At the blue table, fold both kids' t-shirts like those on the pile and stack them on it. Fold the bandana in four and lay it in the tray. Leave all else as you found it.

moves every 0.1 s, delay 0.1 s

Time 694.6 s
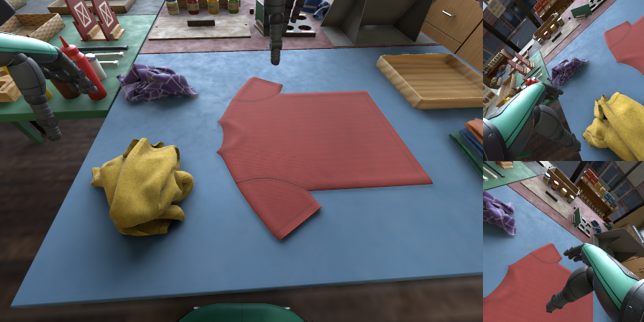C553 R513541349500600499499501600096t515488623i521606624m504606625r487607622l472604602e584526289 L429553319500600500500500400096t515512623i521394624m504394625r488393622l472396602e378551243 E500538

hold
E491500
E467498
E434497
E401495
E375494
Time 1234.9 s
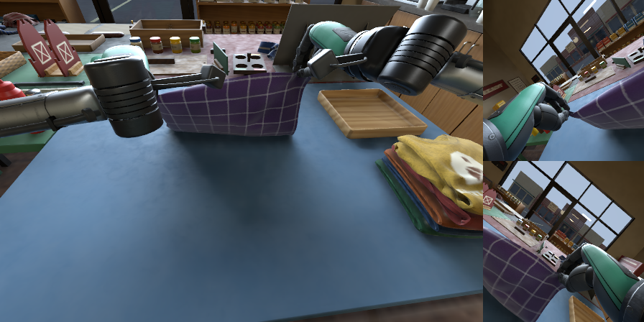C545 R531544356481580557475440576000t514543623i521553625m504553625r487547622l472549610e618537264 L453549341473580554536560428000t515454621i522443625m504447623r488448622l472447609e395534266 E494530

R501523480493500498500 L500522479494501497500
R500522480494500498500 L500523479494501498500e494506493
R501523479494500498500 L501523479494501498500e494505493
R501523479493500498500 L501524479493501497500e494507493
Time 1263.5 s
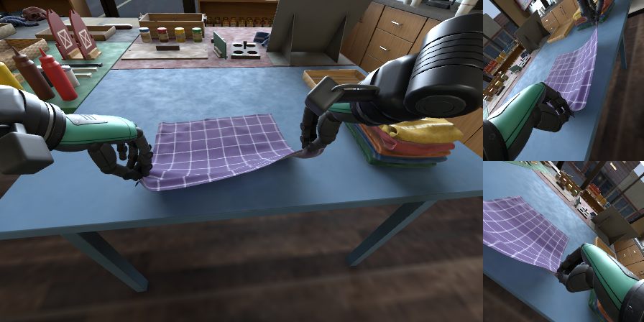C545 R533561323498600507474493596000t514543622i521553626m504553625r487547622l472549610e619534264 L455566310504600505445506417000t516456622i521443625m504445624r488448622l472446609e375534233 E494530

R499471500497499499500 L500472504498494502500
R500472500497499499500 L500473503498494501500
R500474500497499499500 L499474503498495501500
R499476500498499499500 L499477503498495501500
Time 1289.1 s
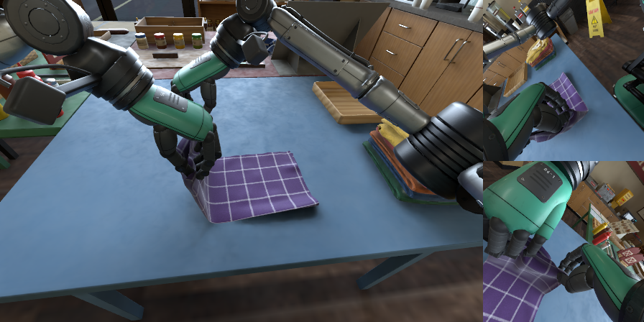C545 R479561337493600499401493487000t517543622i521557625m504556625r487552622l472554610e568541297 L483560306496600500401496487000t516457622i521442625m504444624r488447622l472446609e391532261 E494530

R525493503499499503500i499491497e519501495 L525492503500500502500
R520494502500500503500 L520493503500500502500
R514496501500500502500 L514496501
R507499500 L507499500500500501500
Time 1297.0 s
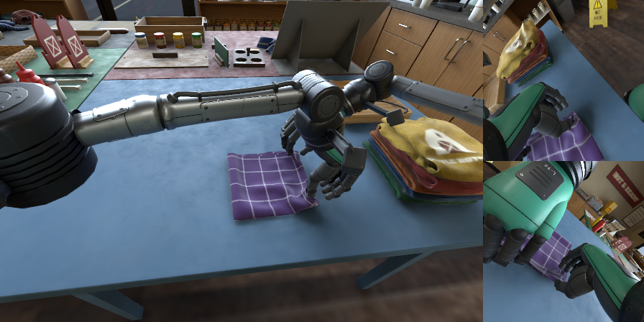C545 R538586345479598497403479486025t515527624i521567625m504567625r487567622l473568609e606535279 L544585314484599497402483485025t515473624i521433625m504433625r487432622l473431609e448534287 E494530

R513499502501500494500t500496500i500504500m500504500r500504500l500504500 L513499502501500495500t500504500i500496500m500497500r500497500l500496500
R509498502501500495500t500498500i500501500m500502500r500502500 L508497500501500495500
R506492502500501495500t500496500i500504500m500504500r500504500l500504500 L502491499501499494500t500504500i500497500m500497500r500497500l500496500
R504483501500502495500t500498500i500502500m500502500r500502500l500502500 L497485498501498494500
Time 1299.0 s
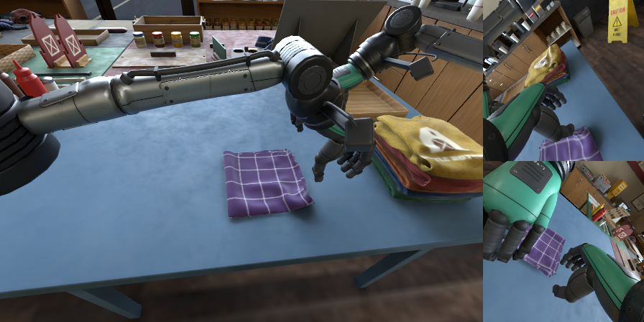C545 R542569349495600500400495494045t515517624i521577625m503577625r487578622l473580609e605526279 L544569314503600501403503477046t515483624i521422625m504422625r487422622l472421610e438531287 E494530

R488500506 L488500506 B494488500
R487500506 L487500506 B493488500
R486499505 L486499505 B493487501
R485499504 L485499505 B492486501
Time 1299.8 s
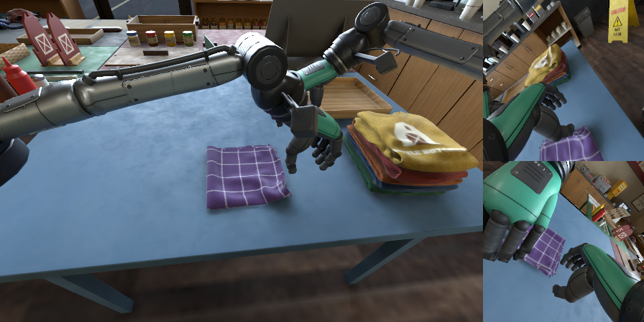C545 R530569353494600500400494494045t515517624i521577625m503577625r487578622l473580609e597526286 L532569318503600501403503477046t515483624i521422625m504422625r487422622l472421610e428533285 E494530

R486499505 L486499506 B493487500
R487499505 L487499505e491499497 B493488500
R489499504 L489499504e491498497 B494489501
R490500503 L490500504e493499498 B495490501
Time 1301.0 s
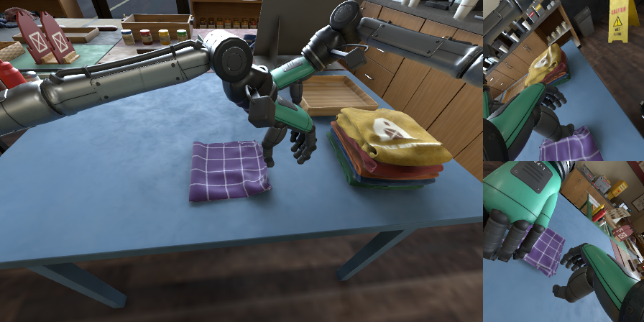C545 R521569357495600500400495494045t515517624i521577625m503577625r487578622l473580609e590525290 L523569322503600501403503477046t515483624i521422625m504422625r487422622l472421610e422533283 E494530

R500500495500505501500 L487500498500494499500
R500500492500508501500 L480499497500491499500
R500499490500510501500 L477499495501488498500
R500499487500511501500 L473500495501486498500
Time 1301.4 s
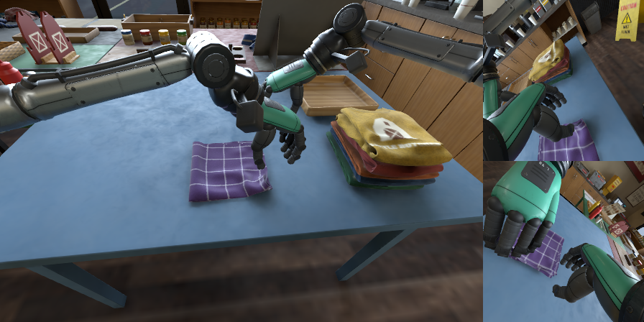C545 R521569354493600500400493505045t515517624i521577625m503577625r487578622l473580609e595525287 L516569321505600502407505465046t515483624i521422625m504422625r487422622l472421610e414533279 E494530

R500499485500513501500 L471500495501486498500
R499499484500514502500 L470500495500485499500e471495482
R499500483501514502500 L470500495501484499500e473494481
R500500483501514502500 L472500495501485498500e474497480
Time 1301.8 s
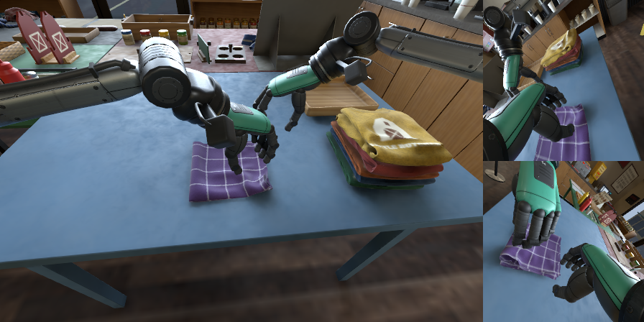C545 R521569349492600502403492522045t515517624i521577625m503577625r487578622l473580609e602524282 L505569319507600504415508447046t515483624i521422625m504422625r487422622l472421610e404532274 E494530

R499499482500514502500 L474500494501486498500
R497501480500514502500 L475501495501486499500
R495503478501515502500e514493483 L475503495501486499500
R494505475502516502500e513493483 L475506495502485499500
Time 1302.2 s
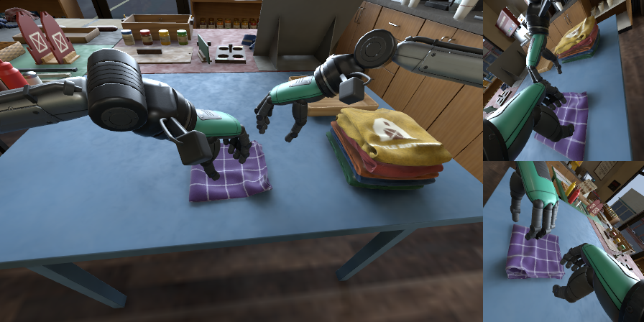C545 R520570341490599505410489541046t515517624i521577625m503577625r487578622l473580609e609523275 L493570317509599508429512431046t515483624i521422625m504422625r487422622l472421610e394532265 E494530

R492506472502516503500e511494484 L476508494502485499500
R491509472501516503500e509498487 L478510494502486499500
R490509474501516502500 L480509496502487499500
R492511477501514502500 L483511497501488499500
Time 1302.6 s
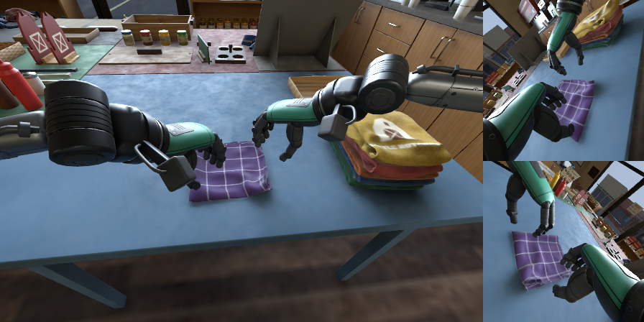C545 R516574328488599510424484563046t515517624i521577625m503577625r487578622l473580609e615520268 L482574315509599514448516416046t515483624i521422625m504422625r487422622l472421610e386534255 E494530

R493509482501512502500 L487510498501490499500
R494511487500509501500 L491511497501493500500
R496511491500507500500 L493510498500495501500
R497510494500505500500 L495510499500496501500
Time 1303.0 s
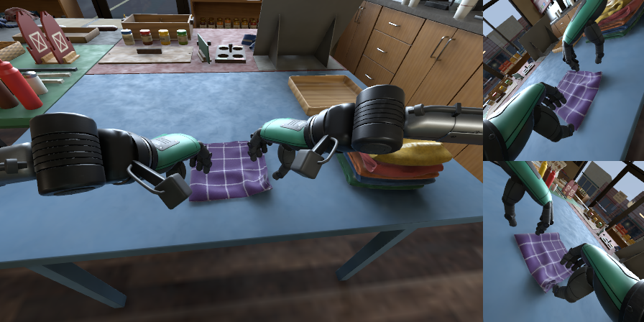C545 R514577322488598513433482572046t515517624i521577625m503578625r487578622l473580609e615521267 L478578314508598516457518411046t515483624i521422625m504422625r487422622l472421610e384536253 E494530

R498508496500503500500 L497508500
R499505498500502500500 L499504500500499500500
hold
hold
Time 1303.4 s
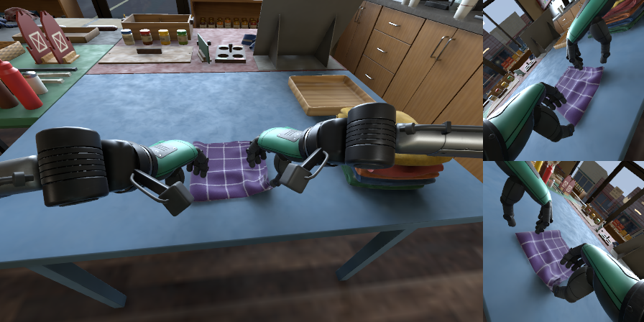C545 R513580321488598513437482575046t515517624i521577625m503578625r487578622l473580609e615523269 L477581314507598516460518410046t515483624i521422625m504422625r487422622l472421610e384537252 E494530

hold
R500505500 L500504499
R500511499 L500509499
R500516499 L500514500
R500518499 L500515500
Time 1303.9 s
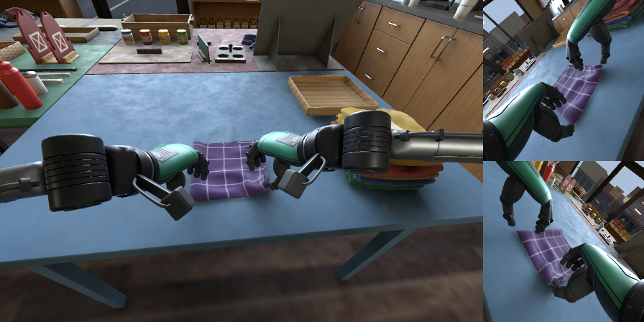C545 R513584321489598513437482575046t515517624i521577625m503578625r487578622l473580609e614524269 L477583314507598516460518410046t515483624i521422625m504422625r487422622l472421610e384538252 E494530

R501516499 L500514500e501503500
R501512499 L501510500
R500507499 L501505499
L500502499
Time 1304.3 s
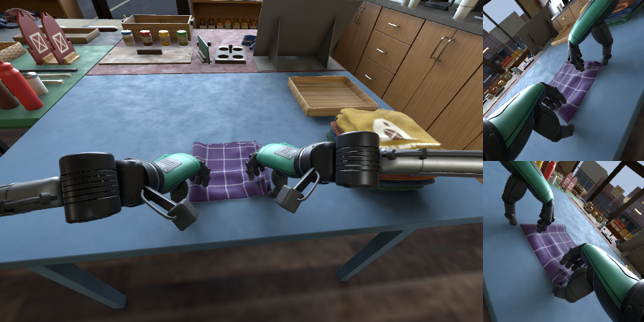C545 R513590321488598513437482575045t514517624i521577625m503578625r487578622l473580609e614527270 L477589314507598516460518410046t514483624i521422625m504422625r487422622l472421610e384541252 E494530

Rt501499500
hold
Rt502502500i500497500m501497500r500497500l500497500 Lt501499500i500503500m500503500r500503500l500501500
R500503501t502504500i500498500m501499500r500494500l500494500 L500502501t501497500i500502500m500501500r500505500l500505500
R499503502t502509500i500496500m500498500l500495500 L500502502t501491500i500504500m500502500r500505500
Rt502515498i500494499m500498499l500497500 L501502503t501485498i500506499m500503499r500504500l500505500
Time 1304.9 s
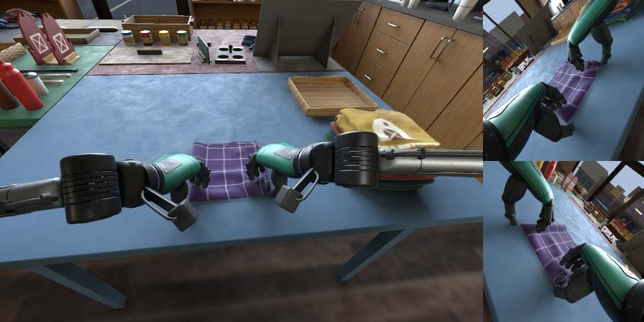C545 R513590321489599513437483575043t514517624i521575625m504576625r487575622l473577609e614527271 L477589314507598516460517410043t515482624i521424625m504424625r487425622l472422610e384541252 E494530

R498503503i500494499m500497499r500498500l500498500 L501503503i500506499
Rt501514497i500492498m500495499r500497500l500497500 L501502503t501487497i500507499m501505499r500503500l500504500
R499501502t501510498i500493499m500495500r500496500l500496500 Lt501490497i500507499m501505499r500504500l500504500
R499500501t501508498m500495500l500496500 L501499502i500506499m500505500r500504500
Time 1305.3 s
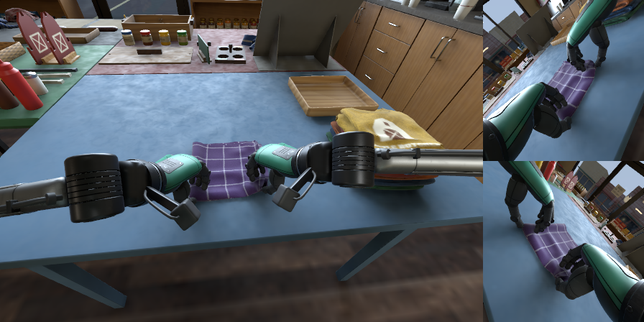C545 R513591321489599513437483575023t516532622i521569624m504573624r487571622l473573609e613527271 L478590315507599516460517410023t516468622i521431624m504427624r487429622l472427610e385541253 E494530

R498500501t500506499i500496500m500495500r500496500l500496500 L501500502t500494499i500505499m500505500r500504500l500504500
Rt500504499i500496499r500496500l500496500 Lr500503500
R499500502t500504500i500496500m500496500r500496500l500496500 L500501501t500497500i500503500m500503500r500503500l500503500
R499500502i500496500m500497500r500496500l500496500 L501500502t500497500i500503500m500503500r500503500l500503500
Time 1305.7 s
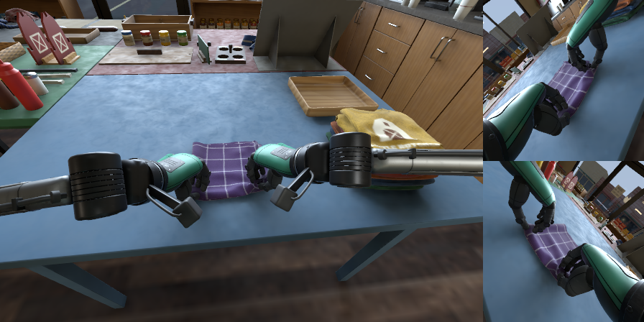C545 R512591322489598513437483575009t516541620i521562624m504567624r487566622l472568609e613527272 L478590315507598516460517410009t516459620i521438623m504433624r487434622l472432610e385541253 E494530

R499500502t500503500m500497500l500497500 L501500502t500497500i500503500m500503500r500503500l500503500
R499500501t500504499i500496499m500496499r500496500l500497500 L501500502t500496499i500503499m500504499r500503500l501503500
R499500501t500505499i500496499l500497500 Lt500496499i500503500r500503500l501503500
R499500501i500496499m500497500r500497500l500497500 Li500503500m500503500r500503500l500503500
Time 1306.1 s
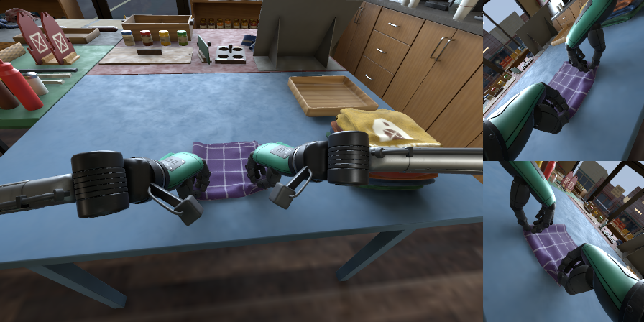C545 R512591323489598513437483575003t516543621i521559624m504563624r487562622l472564609e612527272 L478590316507598516460517410003t517456620i521441623m504436624r487438622l472436610e385541254 E494530

Ri500495499 L500500500
Rt500504499m500497500r500498500l500498500 Lt500497499i500503499m500503500r500502500l500502500
Rt500505498i499494498r500498500l500498500 Li500503499r500502500l500502500
Rm500497499r500498500l500498500 Lt500496499m500503499r500502500
Rt501506498l500498500 Ll500502500
Li500503500r500502500
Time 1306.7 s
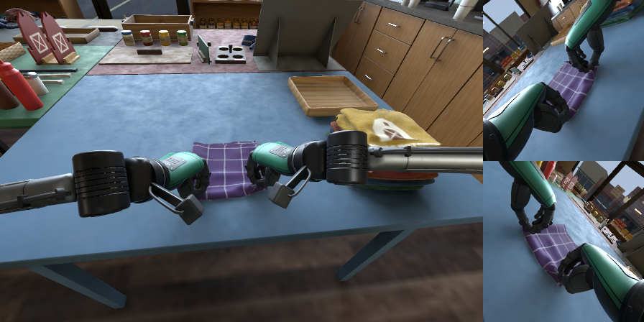C545 R512591323488598513437482575000t516545621i520558624m504560624r487557622l472559609e612527273 L478590317507598516460518410000t517454620i521444623m504440624r487442622l472440610e386541254 E494530

Rt501506498r500499500
Ri500493499 Lt500496499m500503500
Li500504499r500501500l500501500
Ri500493498m500497499 Lt500495498i500505498r500502500
Rt501507497i500493497m500496499r500499500l500499500 Lm500503499l500502500
Rt501508497 Lt500494498i499505498
Lm500503499
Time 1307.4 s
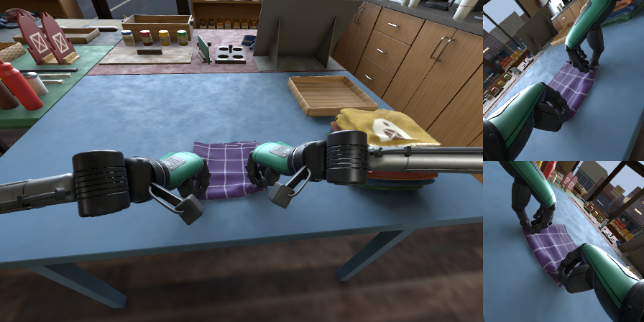C545 R512591323488598513437482575000t516544621i521558625m504559624r487555622l472557609e612527273 L478590317507598516460518410000t516453620i521445624m504442624r487445622l472443610e386541254 E494530

hold
hold
R500501500 Li500506498m500504499r500501500l500501500
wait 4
R500497500 L500497501t501494497
R500492501 L500492502
R500487502501500500500e501492498 L499487503501500499500
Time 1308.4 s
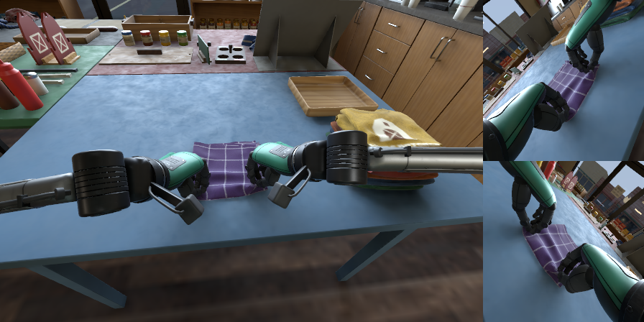C545 R512591323489598513437483575000t516545621i521558625m504558624r487555622l472557609e612527273 L478590317507598516460517410000t516453621i521444624m504443624r487446622l472444610e386541254 E494530

R500484503502500501500r500499500e502492497 L499484503502500499500t501494498
R500483503l500499500e502494497 L499483502
R500484502501500501500e501494497 L500485502501500500500
R500485503i499493498e502495497 L500486503501500499500r500501500l500501500
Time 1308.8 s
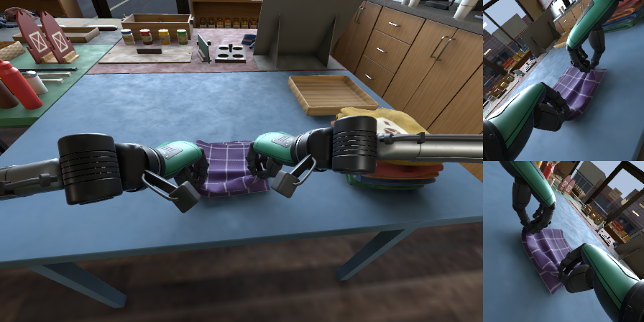C545 R512584324488598515437481575000t516545621i521558624m504557624r487555622l472557609e613524271 L478583317508598518460519410000t515453621i521444624m504445624r487446622l472444610e385539254 E494530

R500489502e502497498 L500490501501500499500i499506498
Rm500499500e500499500 L500495500
Ri500493498 L500497501
R500500500 Lt502494498i500507498m501501500
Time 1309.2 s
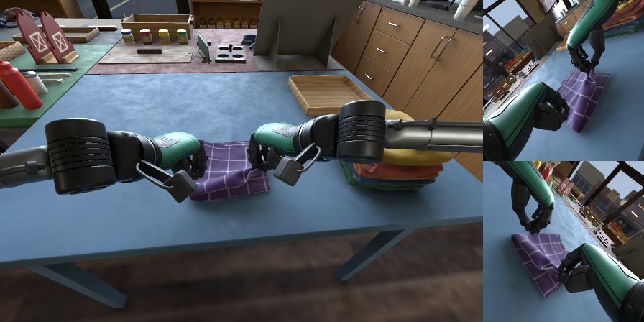C545 R511580325487598516437480575000t516545621i521557625m504556624r487554622l472556609e613522271 L478579318509598519461521411000t515452621i521444624m504445624r487447622l472445610e385537254 E494530

Rt501508497m500498500 Lt500508504i500499501m500499502r500503500l500503500
Rr500499500l500499500 Lt500505504i500502501m500502502r500502500
Ri499493497 Li500503501m500503501l501501500
Ri499492497 Lt500500501i500505500m500505500
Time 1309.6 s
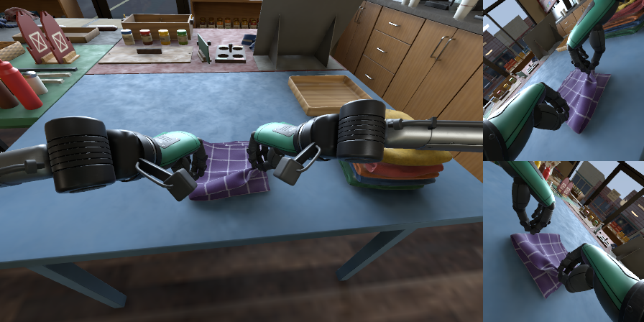C545 R511580325487598516437480575000t516545621i521557625m504556624r487554622l472556609e613522271 L478579319509598519461521410000t515457624i521444625m504445625r487449622l472447610e385537254 E494530

Rt501509497 Lt500497499i500502499m500501499
Lt501490497i500505498m500503499
Lt502483494i499508497m500504498
Rm500498499r500499500l500499500 Lt501494498i500504499m500502500
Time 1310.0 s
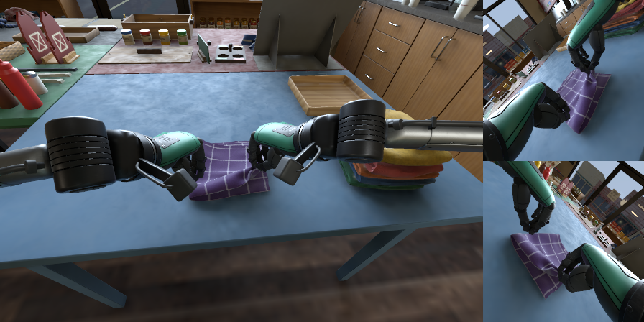C545 R511580325487598516437480575000t516546622i521557625m504556624r487553622l472555609e613522271 L478579319509598519461521410000t515457624i521446625m504448625r487449622l473447610e385537253 E494530

R500500499 Lt501497499i500503499m500501500
R500505498 L500500499t501501500i500502499m500499500r500498500l500498500
R501510497 L500500498t500502500i500501500m500498500
R501514497 L500500497501499500500t500510500i500494500m500492500r500493499l500495500
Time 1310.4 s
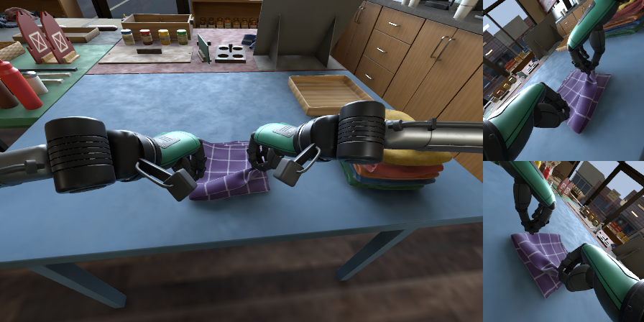C545 R511581325487598516437480575000t516546622i521557625m504556624r487552622l472554609e613522271 L478579318509598519461521411000t515456624i521446626m504449625r487449622l473447610e385537253 E494530

R501515496 L500501497501498500500t500504500i500499500m500497500r500497500l500497500
R502513495 L500501497t500508500i500494500m500494500r500493500l500495499
R502509495 L500501496500498500500t500503500i500499500m500498500r500497500
R502504496t500504498i500494498m500499499r500502500l500502500 L500501496501498500500t500508500i500493500m500493500r500492500l500492500
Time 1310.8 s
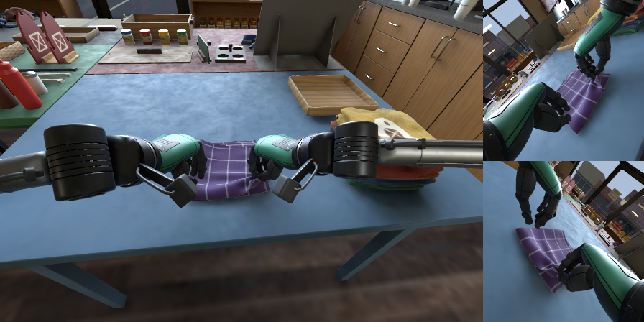C545 R512587323487598516437480575000t516546622i521557625m504556624r487552622l472554609e613525271 L478579317508598520462522410004t515463624i521443626m504443625r487443622l473442609e385538253 E494530

R502501496t500495501i500499499m500502500r500505500l500505500 L500501496t500502500i500499500m500498500r500498500l500497500
R502500496t499483502i500507500m500509501r500511500l500509500 L500501497500499500500t500506500i500494500m500494500r500494500l500493500
R503500496t499488503i500503501m500505502r500506500l500507500 L500501497500498500500t500510500i500490500m500490500r500491500l500490500
R503500496t499486502i500508501m500508501r500509500l501508500 L501501497t500515500i500485500m500486500r500490500l499485500
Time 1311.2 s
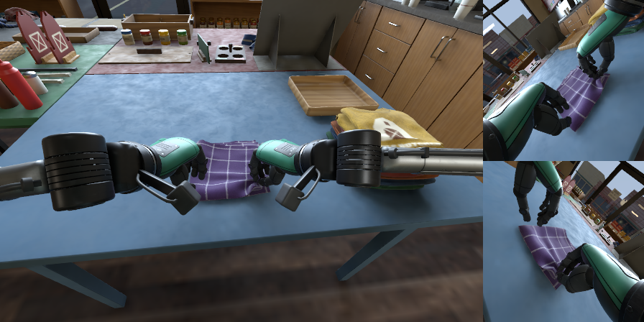C545 R513588321487598516437480575003t515540623i521558624m504558624r487557622l472559609e614526270 L478580316508597521464522409015t515468624i521439626m504438625r487437622l473436609e385538253 E494530

R503499495501500501500t500495500i500503500m500502500r500504500 L501501497500499500500i500488500m500488500r500489500l500488500
R504498494501499501500t500492500i500508500m500507500r500509500l500509500 L500502498500499500500t500507500r500492500
R504498494t500499500i500501500m500501500r500501500l500502500 L500502498500499500500
R503497495501499500500t500495500i500505500m500506500r500505500l500506500 L501502498500499500500
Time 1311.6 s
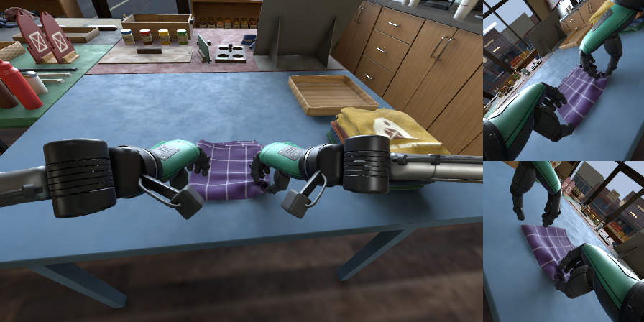C545 R514588319486598516437478574022t515528624i521565625m504565625r487566622l473568609e616527267 L478581315508597521466522409044t515482624i521424626m504423625r487424622l472421609e385539253 E494530

R502496497t500491500i500509500m500509500r500509500l500509500 L501502498500499500500
R500494500500499501500t500490500i500510500m500510500r500510500l500510500 L501502498500499500500
R498491501 L501501498500499500500
R498490502500498500500 L501501499500499500500
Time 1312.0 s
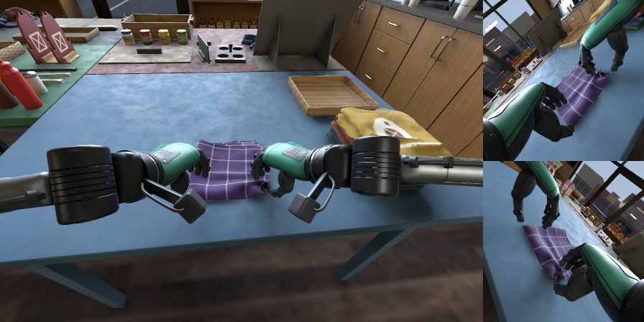C545 R515586318485597517436477573040t515519624i521575625m504575625r487575622l473577609e618527265 L478582314508597521467522408045t514483624i521423626m504423625r487422622l473420609e385539254 E494530

R497490502 L500500499
hold
hold
hold
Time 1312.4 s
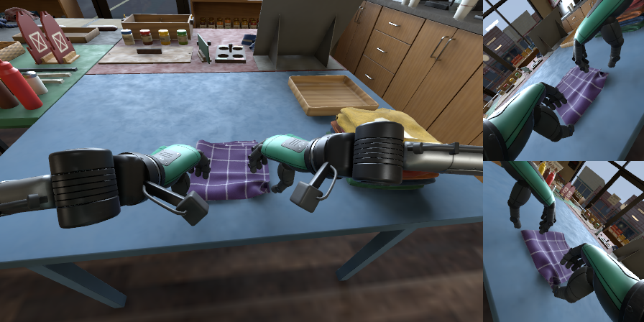C545 R514582319485597517435477572045t515516624i521577625m504577625r487577622l473580609e617526265 L478582314507597521468522408045t514483624i521423626m504423625r487422622l473420609e385540254 E494530

R499504499500501500500 L500504500
R497508499500502500500e496499506 L500508500e500500500
R495512498500503500500 L500511500
R495513499500504500500 L500511500
